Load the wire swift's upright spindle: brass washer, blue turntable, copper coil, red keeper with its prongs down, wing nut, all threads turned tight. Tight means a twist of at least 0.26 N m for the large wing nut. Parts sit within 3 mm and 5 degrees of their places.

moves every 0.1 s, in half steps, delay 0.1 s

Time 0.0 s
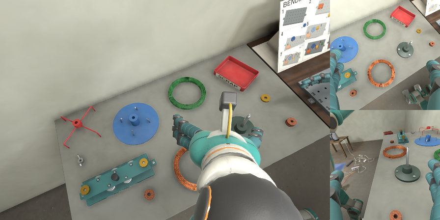C560 R623641344416521450450507587126t500425646i512574647m488574647e710673325 L520584291510574566599498487126t500575645i512426647m488426647e498603214

hold
B501502500
B502506500
B505512500
B508518500
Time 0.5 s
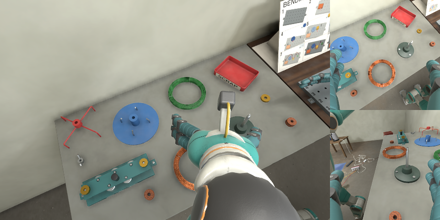C560 R622641344416521450450507587126t500425646i512574647m488574647e709673325 L519584291510574566599499487126t500575645i512426647m488426647e497603214

B510523500
B511528501
B513531501
B514534500
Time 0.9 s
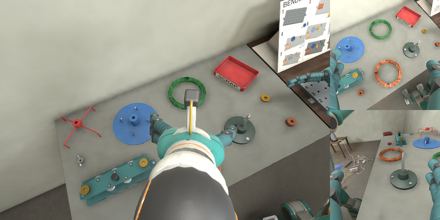C560 R610641345416521450450507586126t500425646i512574647m488574647e699673326 L507584292510574566599499487126t500575645i512426647m488426647e487603215

B515535500
B515536500
B514535501
B513533501
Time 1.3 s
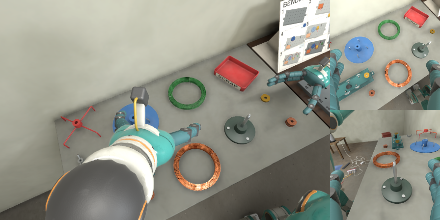C560 R593641347416521450450507586126t500425646i512574647m488574647e682673328 L490584294510574566599498487126t500575645i512426647m488426647e471603217

B513531501
B512527500
B510523500
B507518500
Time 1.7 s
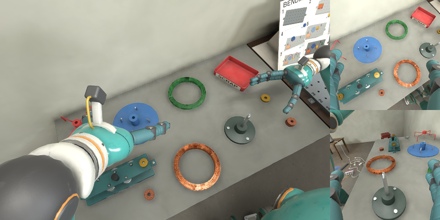C560 R579641348416521450450508586126t500425646i512574647m488574647e668673330 L476584295510574566599498487126t500575645i512426647m488426647e456603218

B505512500
B502506500
hold
hold
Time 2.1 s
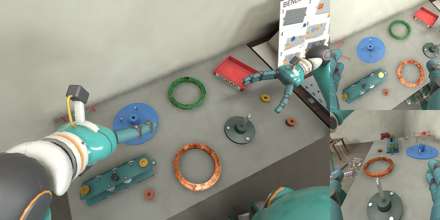C560 R574641349416521450450508586126t500425646i512574647m488574647e661673330 L471584295510574566599498487126t500575645i512426647m488426647e450603218

hold
hold
hold
hold
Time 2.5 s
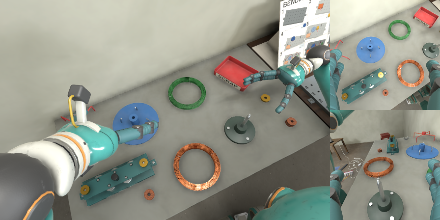C560 R574641348416521450450507586126t500425646i512574647m488574647e662673330 L472584295510574566599498487126t500575645i512426647m488426647e450603218

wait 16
Rt500501500i500499500m500499500
R504504504502500496500t500509500i500491500m500491500
R508508508504502490500t500512500i500488500m500488500
R512514514510502482500t500511500i500489500m500489500
R518522520513502474500t500508499i500490499m500490499
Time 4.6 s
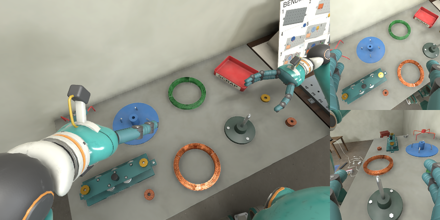C560 R575642349417524450451508587115t500433646i512565647m488565647e662671331 L472584295510574566599498487126t500575645i512426647m488426647e450603218

R529532527519504462500t500506500i500489500m500489500
R535540533523506453500t500506500i500489500m500489500
R539544537525506447500t500506500i500488500m500488500
R539546539527506445500t500507500i500489496m500489496
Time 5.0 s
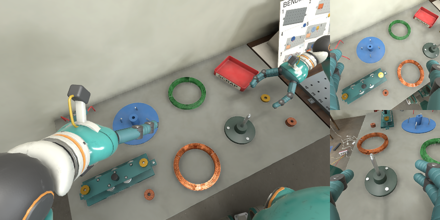C560 R581649355425552458456508589093t500442646i512552647m488552647e667662335 L472584295510574566599498487126t500575645i512426647m488426647e450603218

R539546539529506443500t500508500i500489491m500489491e519426524
R537548539529506443500t500508500i500487485m500487485e520416522
R539548539529506443500t500509497i500494492m500494492e510424520
R537550537527506445500t500509493i500496493m500496493e498440516
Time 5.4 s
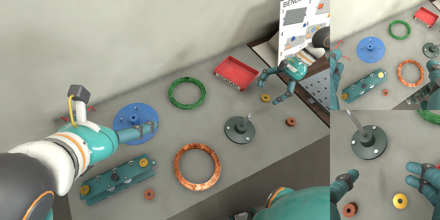C560 R590660364453584475463507593068t500451646i512536638m488536638e671646340 L472584295510574566599498487126t500575645i512426647m488426647e450603218

R535552535525506449500t500509489e488452514
R531552533523506453500t500509489i500498497m500498497e486460512
R525550525519504464500t500504494e486472510
R516544518513502474500t500502495e488490506
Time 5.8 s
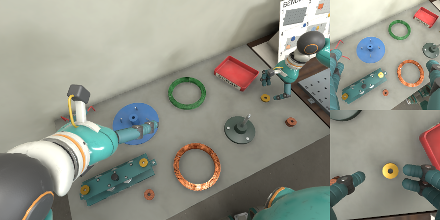C560 R598672372487599494469502595052t500463635i512532631m488532631e669635343 L472584295510574566599499487126t500575645i512426647m488426647e450603218

R508534508508502486500t500502496
R502524502t500501501i500498499m500498499
R500512500t500500501i500501500m500501500
Rt500501499i500501500m500501500
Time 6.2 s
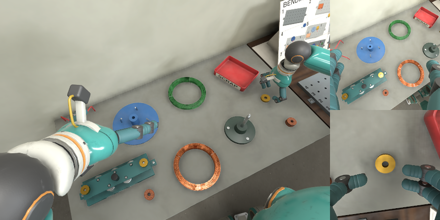C560 R601680375500600500471500596048t500466630i512531631m488531631e668635344 L472584295510574566599498487126t500575645i512426647m488426647e450603218

Ri500501500m500501500
hold
R500502500
R500510498
R498522498
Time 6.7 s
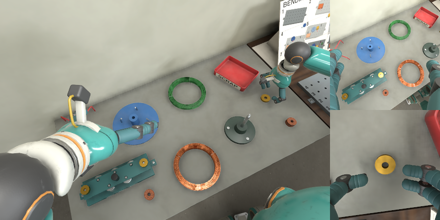C560 R601680375500600500471500596047t500467630i512532631m488532631e668635344 L472584295510574566599498487126t500575645i512426647m488426647e450603218

R498532498
R498538500
R500534500
R500524500t500503500i500496500m500496500
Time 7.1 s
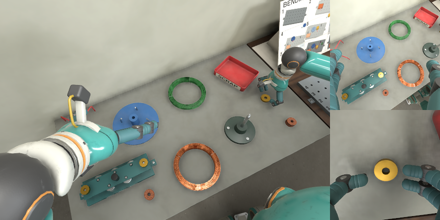C560 R600687375500600500471500596047t500467630i512532631m488532631e668638343 L472584295510574566599498487126t500575645i512426647m488426647e450603218

R500512500t500504500i500495500m500495500
R500506500i500495500m500495500
Rt500506500i500495500m500495500
Ri500495500m500495500
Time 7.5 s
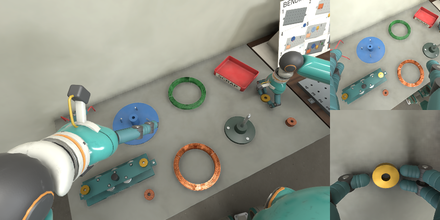C560 R600690375500600500471500596040t500471630i512528631m488528631e668640343 L472584295510574566599498487126t500575645i512426647m488426647e450603218

Ri500495500m500495500
Rt500502500i500495500m500495500
Rt500498500i500495500m500499500
Ri500499500
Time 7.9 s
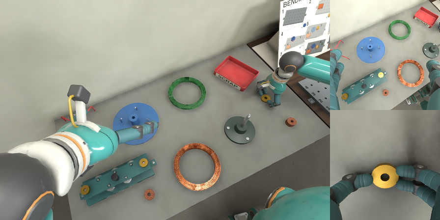C560 R600690375500600500471500596031t500475630i512522631m488523631e668640343 L472584295510574566599498487126t500575645i512426647m488426647e450603218

Rt500501498i500499499m500498499
Rt500504499i500498499m500497499
hold
R500494500
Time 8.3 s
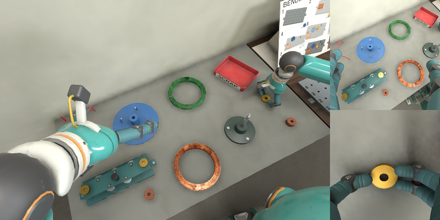C560 R600690375500600500471500596030t500474629i512521630m488522630e668640343 L472584295510574566599498487126t500575645i512426647m488426647e450603218

R500488500t500503499i500497499m500497499
R500480500t500504499m500496499
R498474498500498500500
R492462492500492500500i500497499
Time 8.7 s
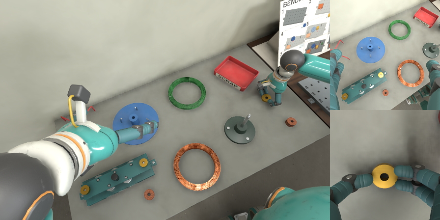C560 R600688375500600500471500596029t500475630i512519630m488522631e668639343 L472584295510574566599498487126t500575645i512426647m488426647e450603218

R484452484500486500500t500504498m500495498
R471444471500476500500t500504498i500497499m500496499e484470510
R459440457500466500500t500502501i500498501m500498501e478452514
R449436445500458500500t500503502i500497502m500497502e468440517
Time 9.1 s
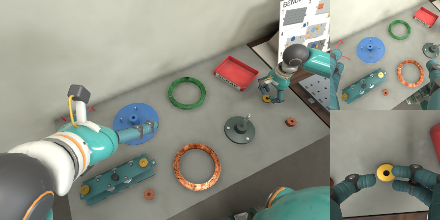C560 R597678371499600500461499592020t500480628i512517629m488517629e666634344 L472584295510574566599498487126t500575645i512426647m488426647e450603218

R443436439500452500500t500503501i500497501m500497501e462440515
R449446445500458500500t500504500i500495500m500495500e464446511
R473474471498478500500t500504500i500495500m500495500e482470504
R494494492498494500500t500504500i500495500m500495500
